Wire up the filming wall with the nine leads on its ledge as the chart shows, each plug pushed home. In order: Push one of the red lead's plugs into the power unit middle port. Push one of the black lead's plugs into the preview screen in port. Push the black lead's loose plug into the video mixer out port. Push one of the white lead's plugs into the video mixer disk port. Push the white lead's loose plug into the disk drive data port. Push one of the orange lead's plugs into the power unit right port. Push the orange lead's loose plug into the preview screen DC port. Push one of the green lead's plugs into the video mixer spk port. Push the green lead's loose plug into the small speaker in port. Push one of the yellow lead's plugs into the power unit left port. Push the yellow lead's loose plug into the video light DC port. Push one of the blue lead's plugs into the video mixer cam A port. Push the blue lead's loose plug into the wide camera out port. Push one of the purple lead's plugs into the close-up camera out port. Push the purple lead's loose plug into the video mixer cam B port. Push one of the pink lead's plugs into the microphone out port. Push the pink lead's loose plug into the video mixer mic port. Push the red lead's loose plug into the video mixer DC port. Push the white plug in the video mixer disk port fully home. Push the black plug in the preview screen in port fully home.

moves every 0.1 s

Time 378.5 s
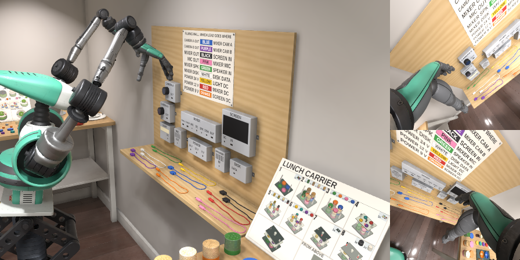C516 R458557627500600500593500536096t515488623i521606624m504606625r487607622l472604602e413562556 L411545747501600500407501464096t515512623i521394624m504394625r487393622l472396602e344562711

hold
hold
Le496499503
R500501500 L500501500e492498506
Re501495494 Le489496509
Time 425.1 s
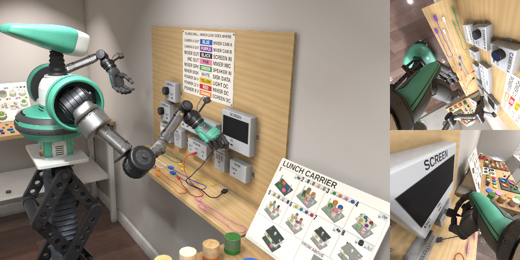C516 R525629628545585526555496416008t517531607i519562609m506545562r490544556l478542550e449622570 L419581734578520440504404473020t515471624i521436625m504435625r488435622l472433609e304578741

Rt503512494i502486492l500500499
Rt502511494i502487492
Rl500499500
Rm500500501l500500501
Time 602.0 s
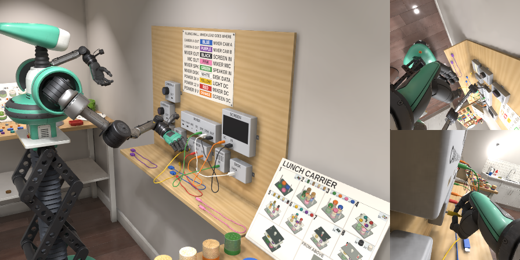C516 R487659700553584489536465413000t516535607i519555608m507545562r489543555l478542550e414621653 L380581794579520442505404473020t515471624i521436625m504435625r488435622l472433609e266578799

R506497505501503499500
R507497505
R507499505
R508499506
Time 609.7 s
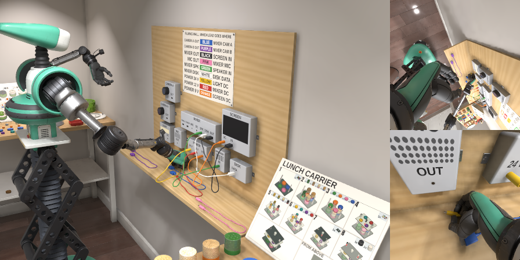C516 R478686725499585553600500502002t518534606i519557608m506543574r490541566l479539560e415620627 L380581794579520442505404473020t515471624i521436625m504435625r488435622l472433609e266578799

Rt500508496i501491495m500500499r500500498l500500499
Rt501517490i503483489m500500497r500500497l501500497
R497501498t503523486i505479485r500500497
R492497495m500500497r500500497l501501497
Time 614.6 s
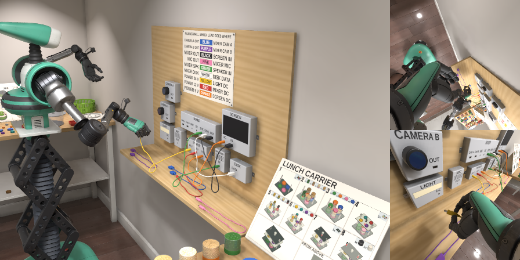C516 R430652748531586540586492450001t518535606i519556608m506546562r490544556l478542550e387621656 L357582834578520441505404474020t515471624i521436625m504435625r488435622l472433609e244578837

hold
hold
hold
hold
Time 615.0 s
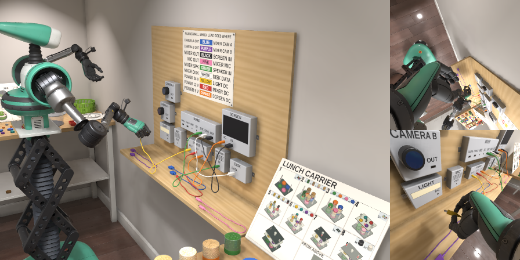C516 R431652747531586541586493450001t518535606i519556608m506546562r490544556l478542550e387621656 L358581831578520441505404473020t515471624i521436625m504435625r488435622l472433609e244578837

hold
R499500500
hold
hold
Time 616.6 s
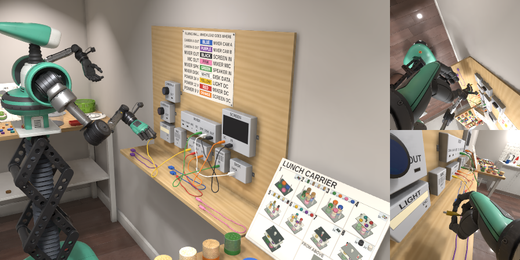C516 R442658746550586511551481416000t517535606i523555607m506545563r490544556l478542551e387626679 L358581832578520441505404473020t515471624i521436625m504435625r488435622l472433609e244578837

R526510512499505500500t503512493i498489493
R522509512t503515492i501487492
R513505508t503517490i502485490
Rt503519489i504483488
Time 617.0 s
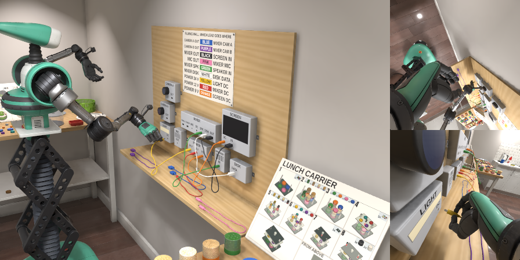C516 R451661750551586508547480414000t518535606i519555608m506545563r490544556l478542551e388625688 L358582832578520441505404473020t515471624i521436625m504435625r488435622l472433609e244578837

Rt503518489i504484488
Rt502513493i503487492m500501499r500500499l500500499
Rt501510495i502490494
R502500501499499501500
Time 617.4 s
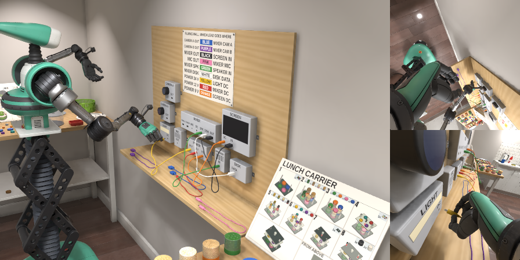C516 R451661750551586508547480414000t519535606i519556608m506545562r490544555l478542550e388625688 L358581832578520441505404473020t515471624i521436625m504435625r488435622l472433609e244578837

R503500502498499503500l501500501
R503500502498500504500
R504500502498500503500
R504500502498499503500
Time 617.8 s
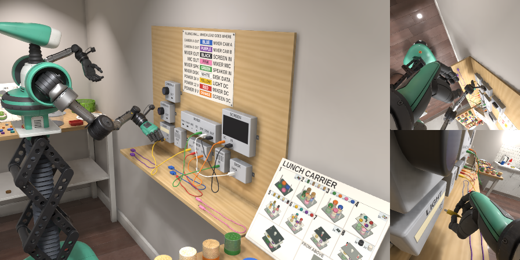C516 R452662751547588506548480415000t519535606i519556608m506546562r490543555l478542551e388624690 L358582832578520441505404473020t515471624i521436625m504435625r488435622l472433609e244578837

R504500502499499503500
R505500503499500502500
R505499503
R503499502
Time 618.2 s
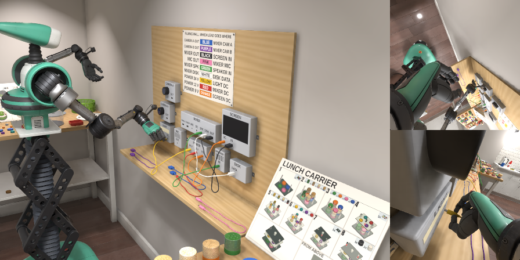C516 R454662752544590505550480415000t519535606i519556608m506546562r490543555l478542551e389623693 L358581832578520441505404473020t515471624i521436625m504435625r488435622l472433609e244578837

hold
Rt502513493i503488492m500499501r500500501
Rt502515492i503486491
Rt502518489i504483488
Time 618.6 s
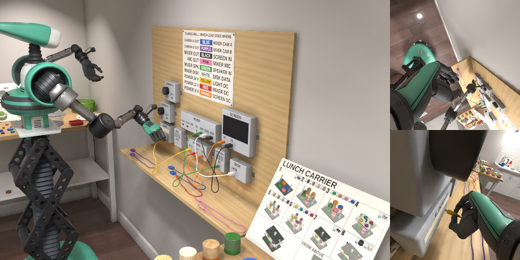C516 R454662753544589505550480416000t519535606i519556608m506545563r490543556l478542551e389623693 L358581832578520441505404473020t515471624i521436625m504435625r488435622l472433609e244578837

R502498501t503520487i505481486
R502497501t503522485i505479484
R503496502
R503495502
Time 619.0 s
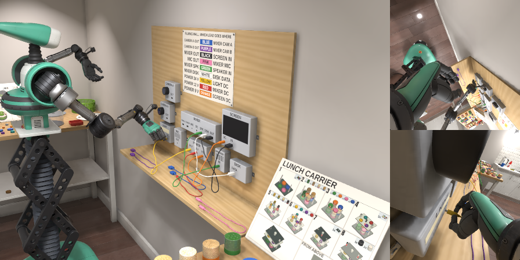C516 R454661753544590505550480416000t518536606i519556608m506545563r490543556l478542551e389622693 L358581832578520441505404473020t515471624i521436625m504435625r488435622l472433609e244578837

R504496503501501500500
R504497503501502499500
R505498504500502499500
R505499504500502499500
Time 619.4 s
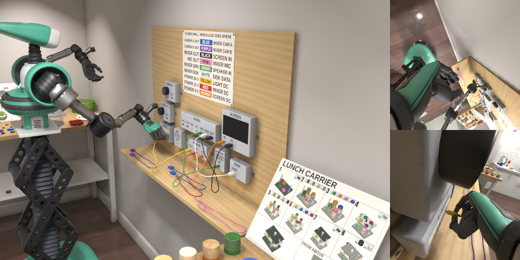C516 R455660753545589504548480415000t517536606i519556608m506545563r490543556l478542551e389622695 L358581832578520441505404473020t515471624i521436625m504435625r488435622l472433609e244578837

R506499504501502499500
R507498505501502499500
R508498505
R508499505
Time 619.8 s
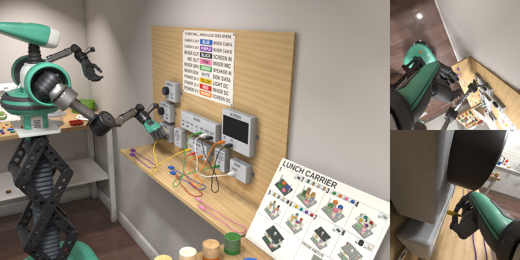C516 R456660754546589503545480413000t517536606i519556608m506545563r490543556l478542551e389621697 L357581832578520441505404473020t515471624i521436625m504435625r488435622l472433609e244578837

R507499504
R507498504
hold
hold
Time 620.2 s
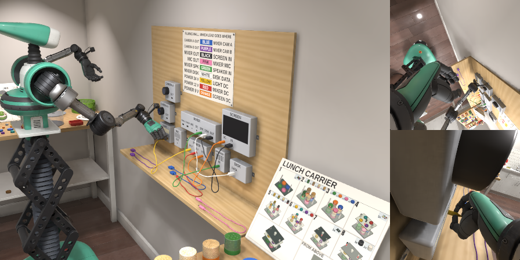C516 R456661754546589503545480413000t516536606i518556608m506545563r490543556l478542551e389621698 L357581832578520441505404473020t515471624i521436625m504435625r488435622l472433609e244578837

R507498505
hold
R507498504
R505499503500497501500
R502499501500494501500e504499489
R500499500500492501500
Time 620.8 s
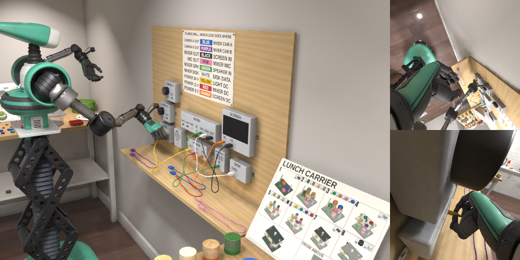C516 R456661754545589504548480414000t516536606i518556608m506545563r490543556l478542551e390621695 L357581832578520441505404473020t515471624i521436625m504435625r488435622l472433609e244578837

R497499499499492502500
hold
R498499500500498501500
R498499501500499500500
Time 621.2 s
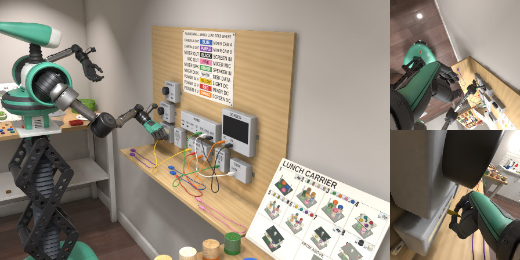C516 R456661754543590507555480419000t519536606i518556608m506545563r490543556l478542551e390621692 L358582832578520441505404473020t515471624i521436625m504435625r488435622l472433609e244578837

Rt502522485
Rt501517489i504483488
Rt500506497i501493497
Rt500499500i500501500
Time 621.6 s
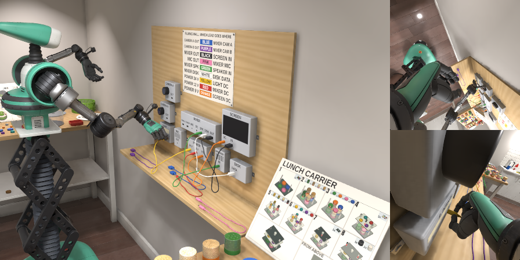C516 R456661754543590507555480419000t519536606i518556609m506545563r490543556l478542551e390621692 L358582832578520441505404473020t515471624i521436625m504435625r488435622l472433609e244578837

Rt500498500
Rt500498500i500501500
Rt500497500i500501499
Rt500496500i500503499
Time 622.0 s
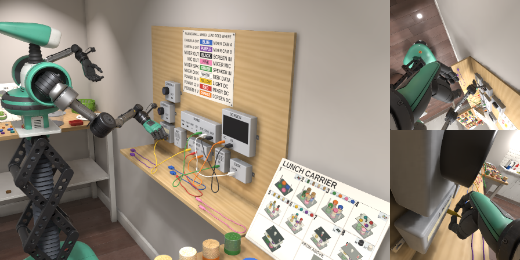C516 R455660754543590507556480419003t519533606i518559609m506545563r490543556l478542551e390622692 L358582832578520441505404473020t515471624i521436625m504435625r488435622l472433609e244578837

Rt500498500
hold
Rt499501500i499502500m500499505r500500503l500500502
Ri500501500m500499506r500498506l501498505
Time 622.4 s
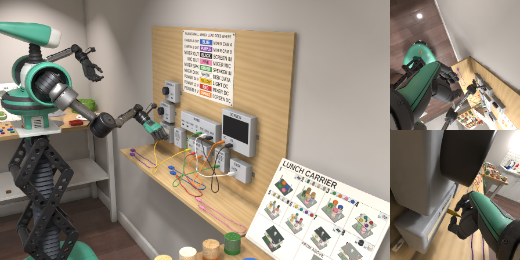C516 R455661754543590507556480419006t519532606i518562608m506544564r490543557l478542551e390622692 L358582832578520441505404473020t515471624i521436625m504435625r488435622l472433609e244578837

Rm500500506r500499503l501497506
R499498499m500500506r500498505l500499503
R493493497m500500505r500498503l500500502
R486486494r500498503l500500502
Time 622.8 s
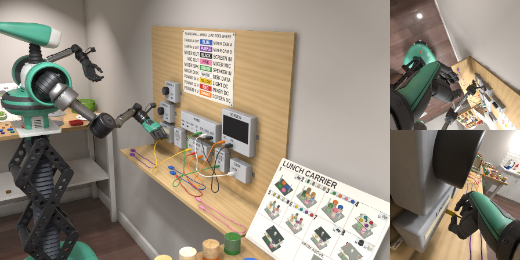C516 R454659754543590507556480419006t518532606i518562608m506544572r490541563l478540557e390622691 L358582832578520441505404473020t515471624i521436625m504435625r488435622l472433609e244578837

R475481489m500500502r500500502
R466478486500499500500r500500502e489514482
R465481485l501500501e465532492
R470484484e450539503
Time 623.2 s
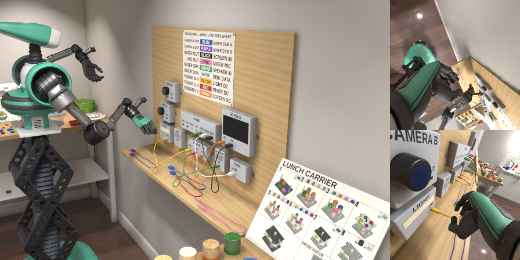C516 R441650747542590509557481420006t518532606i518562608m506543574r490540566l479540559e384629684 L358581832578520441505404473020t515471624i521436625m504435625r488435622l472433609e244578837

R472487482l500499501e450533506
R473487481e456525503
R474488481499501499500e461519501
R476489481e466514499
